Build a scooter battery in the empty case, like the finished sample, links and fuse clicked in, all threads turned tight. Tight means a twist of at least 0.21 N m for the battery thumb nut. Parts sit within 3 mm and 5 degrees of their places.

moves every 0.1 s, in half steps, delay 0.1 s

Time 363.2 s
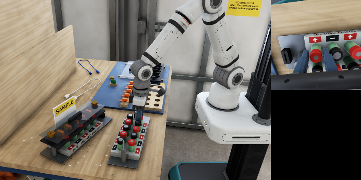C529 R508658467499600499480499402031e571536496

R501448507500500500535
R505426526
R509424551
R517446580
R519476600
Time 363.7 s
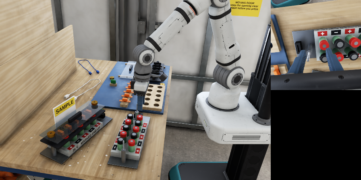C529 R509643475499600499480499402048e579531502

R520496607
R520504610
R521506611
R521506611501498499500
R521506611
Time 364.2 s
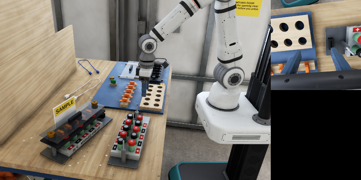C529 R515642504499600499480499402066e588527513

R521506611
R521506611
R521506611
R521506611
R520506610
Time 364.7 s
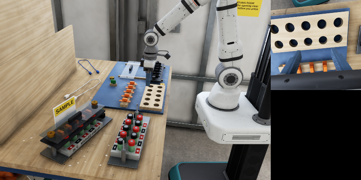C529 R520644534499600499481499402066e592526521

R520506610
R520506613
R520506613
R521506611
R521506611503498500500
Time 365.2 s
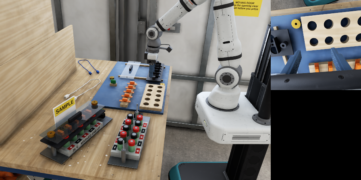C529 R526645563499600499481499402066e591527529

R521506611
R520506613
R520506613
R520508613
R520508610
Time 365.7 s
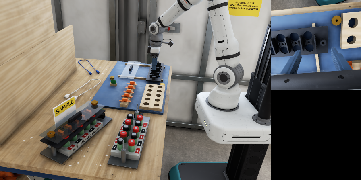C529 R532646593499600500482500402066e588530541

R519514603
R516520591
R512526563
R504528534
R501518513
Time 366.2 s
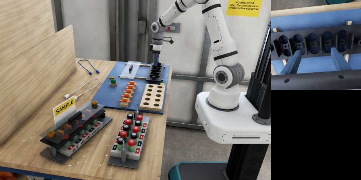C529 R536651615499600500482500402066e584536556

hold
hold
hold
R500522500
R503542500
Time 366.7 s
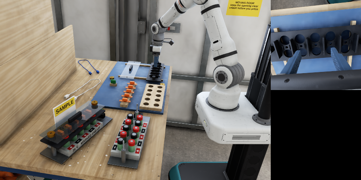C529 R536653616499600501482501402066e583537557

R503546500
R501536499
R500520500
hold
R500500500
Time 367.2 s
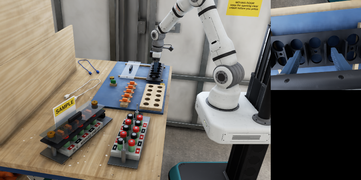C529 R537662616499600501482501402066e580540561

R500498500500498500460
R500500500500498500460
R500500500500500500460
R500500500500502500460
R500498500500500500460
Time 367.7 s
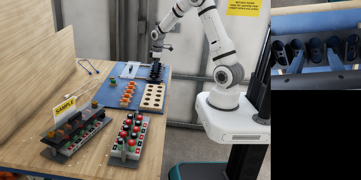C529 R537662616499600501483501402046e580541561

R500500500500500500490
R500500500500500500490
R500500500500500500490
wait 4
R499476493
R496454481
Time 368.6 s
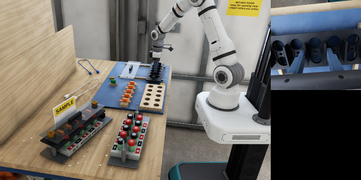C529 R537662616499600501483501402045e580541561

R490444454
R483448426
R478460406
R478474397
R479482394
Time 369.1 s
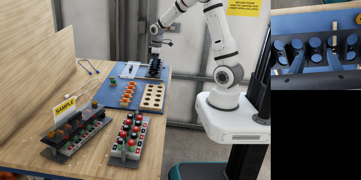C529 R533650601499600501482501402045e585533548

R476484392
R476484392
R477484393
R477482393
R476482392497502500500
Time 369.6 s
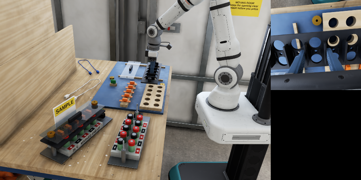C529 R527646573499600501483501402045e589528534

R476484392
R474484393
R476484394
R477484393
R476484392
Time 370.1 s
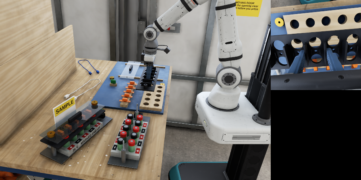C529 R520641544499600501482500402045e592526524

R473482391
R474484393
R476484392
R476484392
R474484393
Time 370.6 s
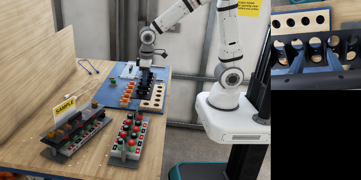C529 R514637515499600500482500402045e592526517

R474484393
R473482391500502500500
R474484390
R476484392
R474484393
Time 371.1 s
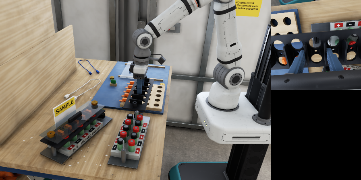C529 R507633486499600501481501402045e586528508

R474484393
R473488391
R476496394
R479522410
R484544433
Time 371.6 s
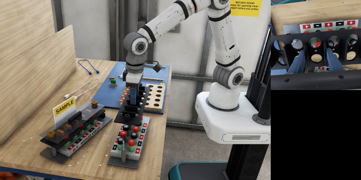C529 R501630457500600500481500402045e577533497

R490548463
R496538484
R500520497
hold
hold
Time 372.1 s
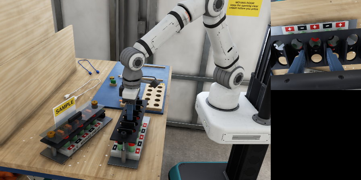C529 R499639447499600500481500402045e570538490

hold
hold
R500506500
R500514500
R500516500
R500510500
